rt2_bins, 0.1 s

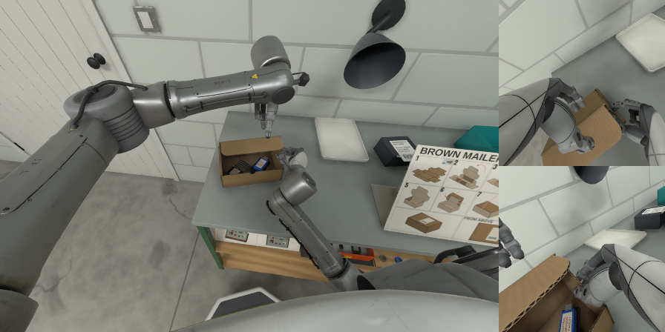R 589 -246 893, 77 32 -55, 39 -92 0, 1, tips 17 41 134, 26 60 136, 7 57 135, -11 46 60. L 599 -189 1018, -33 6 -94, -93 16 33, 60, tips 12 -13 134, 26 -88 135, 7 -89 135, -11 -43 71. Base. Head -13 51. Camera 129 -18 1443, 61 -14 -78, -23 -97 0

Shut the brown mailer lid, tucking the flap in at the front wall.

0 128 128 128 128 128 128 255 128 128 128 128 128 128 128 128 128 128 128 128 127 128 125 128 126 130 107 128 128 128 128 128 128 128 128 128 128 128 128 128 128 128 128 128
